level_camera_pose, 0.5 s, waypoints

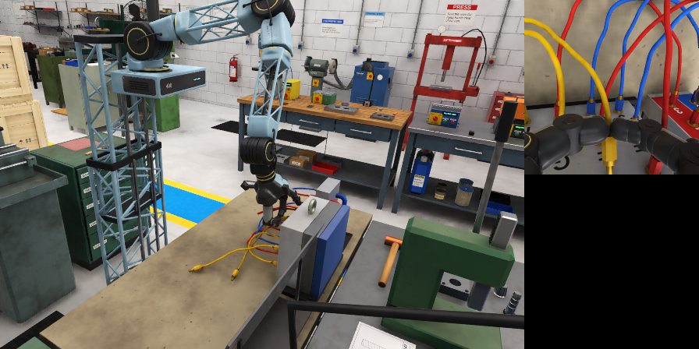R 90 596 1007, 30 93 21, 41 -32 85, 0, tips 0 -15 159, 30 94 177, 0 8 161, -30 94 177. Base. Camera 746, 2 40 92, 100 -5 0
R522649502530593521541468585000t500500500i500500500m500500500r500500500 B500500500

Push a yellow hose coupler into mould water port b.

R526648501530593521541468585000t500505498m500492496r500499500
